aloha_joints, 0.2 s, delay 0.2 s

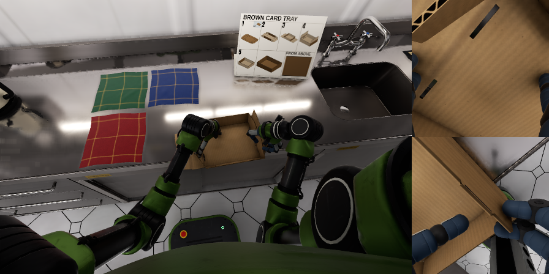R joints 26 -10 132 45 -102 118, 403 -280 88, 11 4 -99, -60 -79 -10, 27, tips 0 -20 128, 12 29 130, -12 20 130. L joints -35 9 101 11 -71 163, 477 -81 17, 1 0 -100, 62 -79 0, 126, tips 0 75 146, 12 -74 147, -12 -74 147. Torso joints 685. Base. Camera 96 -10 773, 48 -7 -87, -15 -99 0
[-0.612, 0.151, 1.757, 0.194, -1.235, 2.845, 1.00, 0.000, 0.075, 0.146, 0.012, -0.074, 0.147, -0.012, -0.074, 0.147, 0.449, -0.168, 2.306, 0.782, -1.785, 2.067, 0.22, 0.000, -0.020, 0.128, 0.012, 0.029, 0.130, -0.012, 0.020, 0.130, 0.685, 0.000, 0.000, 0.000]

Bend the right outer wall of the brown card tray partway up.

[-0.611, 0.145, 1.746, 0.197, -1.220, 2.841, 0.93, 0.000, 0.072, 0.147, 0.012, -0.072, 0.148, -0.012, -0.068, 0.149, 0.632, -0.119, 2.205, 0.881, -1.819, 1.961, 0.00, 0.000, -0.002, 0.119, 0.012, 0.009, 0.124, -0.012, 0.005, 0.124, 0.685, 0.000, 0.000, 0.000]
